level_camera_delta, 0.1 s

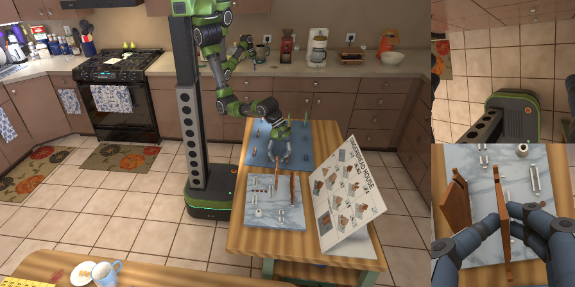R 225 759 934, -16 85 -50, -98 -6 21, 2, tips 0 -10 145, 12 10 146, -12 10 147. L 211 783 2209, -22 89 39, 90 35 -28, 126, tips 0 75 145, 12 -74 147, -12 -74 147. Base. Camera 942, -3 57 82, 100 6 0

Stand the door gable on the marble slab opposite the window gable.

R479531475498499499498t500510495i500493497m500493497 L500500500500500500500 B500500500
